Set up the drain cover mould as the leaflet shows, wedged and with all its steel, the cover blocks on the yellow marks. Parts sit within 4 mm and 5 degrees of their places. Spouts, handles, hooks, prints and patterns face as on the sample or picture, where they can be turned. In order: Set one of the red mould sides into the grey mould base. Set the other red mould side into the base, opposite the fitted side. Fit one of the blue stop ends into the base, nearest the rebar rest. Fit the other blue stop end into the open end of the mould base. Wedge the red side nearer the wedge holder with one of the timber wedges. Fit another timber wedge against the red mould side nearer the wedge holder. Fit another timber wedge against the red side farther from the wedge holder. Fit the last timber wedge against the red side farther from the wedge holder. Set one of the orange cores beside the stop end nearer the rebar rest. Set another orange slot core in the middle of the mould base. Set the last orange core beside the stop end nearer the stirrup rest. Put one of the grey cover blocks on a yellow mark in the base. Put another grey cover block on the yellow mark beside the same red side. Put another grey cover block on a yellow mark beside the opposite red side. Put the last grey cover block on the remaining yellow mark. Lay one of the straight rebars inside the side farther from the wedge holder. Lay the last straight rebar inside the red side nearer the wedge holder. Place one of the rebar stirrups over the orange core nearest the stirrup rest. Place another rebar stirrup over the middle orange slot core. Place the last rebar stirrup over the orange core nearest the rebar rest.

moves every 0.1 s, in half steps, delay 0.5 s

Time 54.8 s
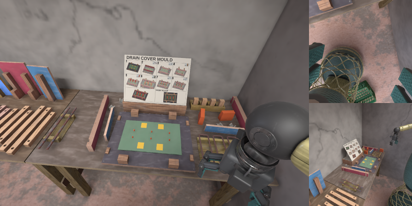C542 R551599284501600500579500438112e598521175

hold
B500500504
B500500513
B500500526
R497500502 B500500539
B500500551
R497500502 B500500560
B500500568
B500500573
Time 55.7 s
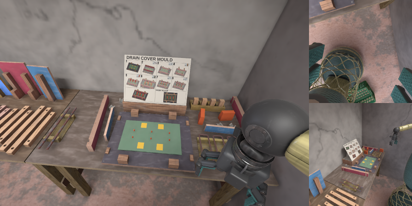C542 R546599289500600501582500443112e599521181

R498500501 B500500577
B500500576
B500500576
B500500572
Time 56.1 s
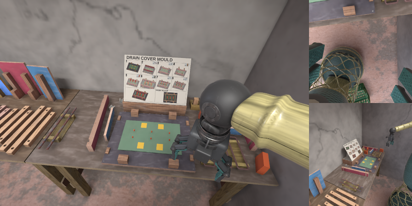C542 R527599305500600501591500459112e599521207

B500500564
B500500556
B500500545
B500500534
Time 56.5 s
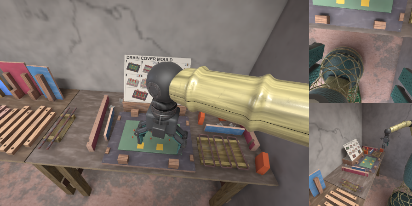C542 R500599320500600501598500480112e592521240

R502498499 B500500521
B502500508
R503500498 B511500501
B525500499
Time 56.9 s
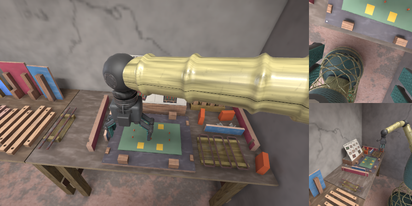C542 R481599325500600501600500495112e582521263

B539500500
B547500500
B548500500
B542500500
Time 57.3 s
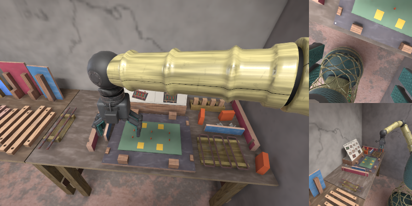C542 R477599327500600501600500498112e580521269

B529500500
hold
hold
hold
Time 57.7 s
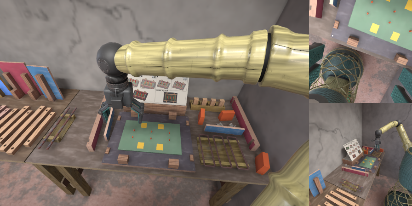C542 R477599349500600501600500498112e580521288

hold
hold
hold
hold
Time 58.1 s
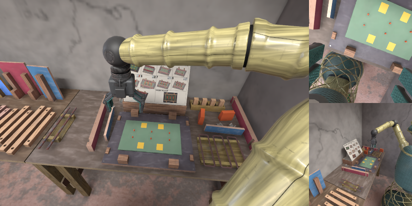C542 R477599354500600501600500498112e580521295

hold
R498502501500500500460
R490506507500500500460
R479512518500500500460
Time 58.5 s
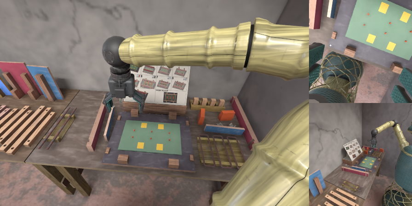C542 R477599354500600501600500498112e580521295

R459524536500500500460
R445534549500500500479e442498559
R433542561500498500500e430504570
R428546567e423508574
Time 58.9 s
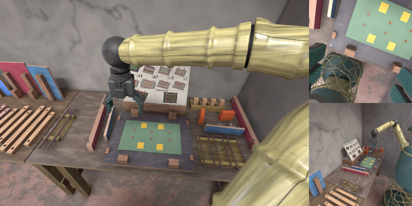C542 R476600354500600501600500498089e579521296

R425548570500498500500e418512574
R423546568e419516572
R425548567503498500500e419520569
R426548568e419526566
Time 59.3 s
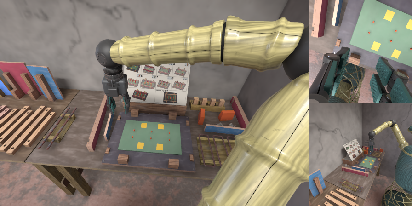C542 R466606364500600500600500499047e568520307

R426548568501498502500e420530563
R425550567e420536560
R427554566501498502500e422540559
R430556563503498500500e424544555
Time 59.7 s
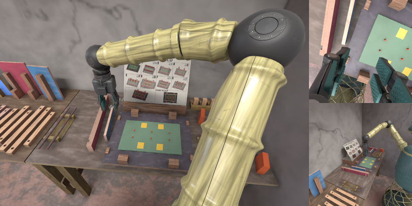C542 R450617379501600500600499500047e550524323

R437558560503498500500
R446558551
R459554536
R472548523
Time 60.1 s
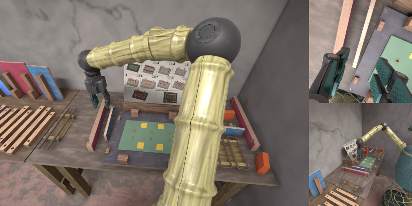C542 R432629395501600499600499502047e532531337

R487534512e485522516
R495522506
hold
R500502500
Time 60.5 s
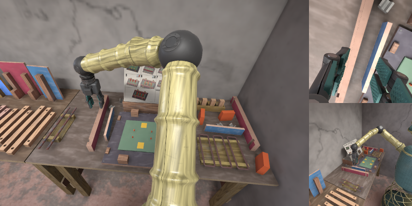C542 R422641404501600500600499503047e519540346

hold
hold
R500512500
R499526498
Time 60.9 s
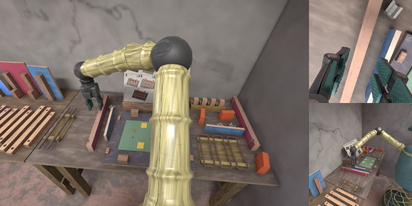C542 R421645406501600500600499502047e516544348

R498548497
R498566497e493530518
R500574497e494536522
R500572500e492534519
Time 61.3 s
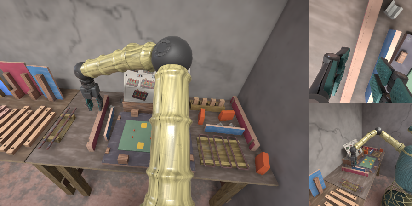C542 R421646406501600500600499502047e516544348

R500556500e491526514
R499544498
R500528500
R500518500
